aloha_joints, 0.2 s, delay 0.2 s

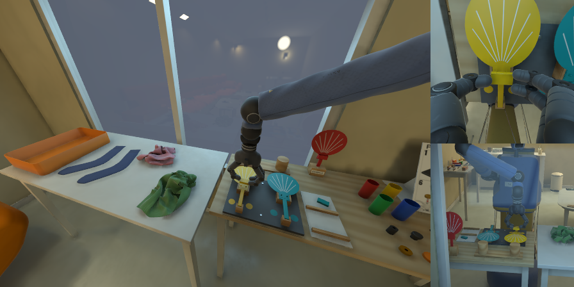R joints 121 11 -117 110 -61 22 -84, 659 70 84, -1 -1 -100, 1 -100 1, 36, tips 0 -30 159, 15 28 160, -15 28 160. Torso joints 518. Camera 141 28 579, 81 30 -50, 34 -94 0
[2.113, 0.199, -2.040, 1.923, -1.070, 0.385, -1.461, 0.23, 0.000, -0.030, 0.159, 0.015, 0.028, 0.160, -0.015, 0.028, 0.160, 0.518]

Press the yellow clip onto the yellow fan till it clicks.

[2.105, 0.194, -2.051, 1.926, -1.054, 0.368, -1.451, 0.14, 0.000, -0.026, 0.157, 0.015, 0.023, 0.159, -0.015, 0.024, 0.159, 0.518]
